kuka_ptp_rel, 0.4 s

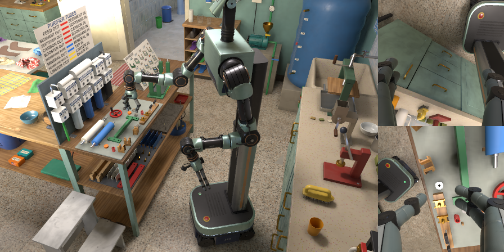R joints 29 8 72 11 -99 37, 576 -280 168, 3 7 -100, 79 -62 -2, 44, tips 0 -31 146, 12 29 146, -12 30 147. L joints -20 9 109 -1 -111 90, 223 314 77, -36 17 -92, -5 -99 -16, 126, tips 0 75 145, 12 -74 147, -12 -74 147. Torso joints 934. Base. Camera 486 1362 1293, -13 -77 -62, -98 18 -1

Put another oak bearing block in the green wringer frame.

R: PTP_REL {A1 0.50, A2 -6.86, A3 -10.31, A4 -6.38, A5 9.54, A6 -7.95}
L: PTP_REL {A1 -0.05, A2 -0.01, A3 0.05, A4 -0.02, A5 0.00, A6 0.01}
